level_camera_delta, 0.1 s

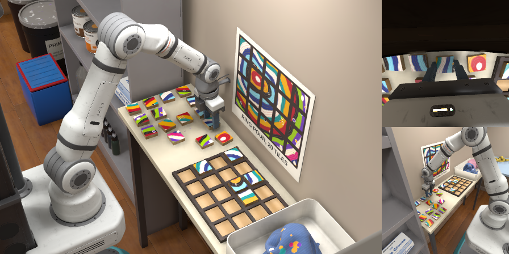R 65 1233 1376, 10 99 6, 53 0 -85, 43. Camera 2057, 0 68 74, 100 0 0

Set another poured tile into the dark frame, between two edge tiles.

R498482495500503500492
